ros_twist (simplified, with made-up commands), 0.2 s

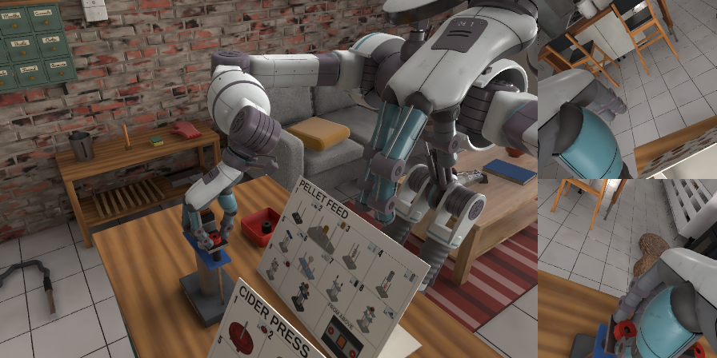R 778 106 249, 1 1 -100, 98 -17 0, 16, tips 18 35 153, 35 70 155, 9 73 154. L 678 523 576, 0 0 -100, -98 -19 0, 119, tips 21 14 152, 30 -130 154, 6 -130 154. Base. Camera 989 773 793, -40 -76 -51, -87 48 -3

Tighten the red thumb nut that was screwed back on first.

right_twist: {linear: {x: 0.000, y: 0.000, z: 0.000}, angular: {x: 0.03, y: 0.00, z: -0.84}}
right_gripper: {position: 0.001}
right_thumb: {thumb_x: 0.000, thumb_y: 0.000, thumb_z: 0.000}
right_index: {index_x: 0.000, index_y: 0.000, index_z: 0.000}
right_middle: {middle_x: 0.000, middle_y: 0.000, middle_z: 0.000}
left_twist: {linear: {x: 0.000, y: 0.000, z: 0.000}, angular: {x: 0.00, y: 0.00, z: 0.00}}
left_gripper: {position: 0.119}
left_thumb: {thumb_x: 0.000, thumb_y: 0.000, thumb_z: 0.000}
left_index: {index_x: 0.000, index_y: 0.000, index_z: 0.000}
left_middle: {middle_x: 0.000, middle_y: 0.000, middle_z: 0.000}
cmd_vel: {linear: {x: 0.000, y: 0.000}, angular: {z: 0.00}}
